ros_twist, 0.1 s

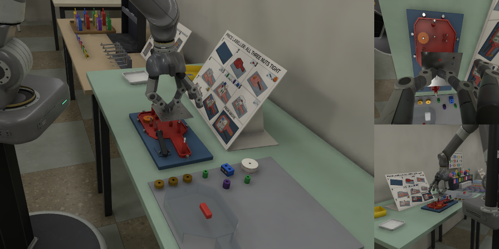R 480 134 978, 10 5 -99, 86 49 11, 0, tips 0 -11 175, 30 95 176, 0 10 177, -30 94 177. Base. Camera 608 -770 1450, -6 86 -51, 99 12 9

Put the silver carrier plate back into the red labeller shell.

twist: {linear: {x: -0.100, y: 0.115, z: -0.051}, angular: {x: 0.00, y: 0.00, z: 0.00}}
gripper: {position: 0.000}
thumb: {thumb_x: 0.000, thumb_y: 0.000, thumb_z: 0.000}
index: {index_x: 0.000, index_y: 0.000, index_z: 0.000}
middle: {middle_x: 0.000, middle_y: 0.000, middle_z: 0.000}
ring: {ring_x: 0.000, ring_y: 0.000, ring_z: 0.000}
cmd_vel: {linear: {x: 0.000, y: 0.000}, angular: {z: 0.00}}
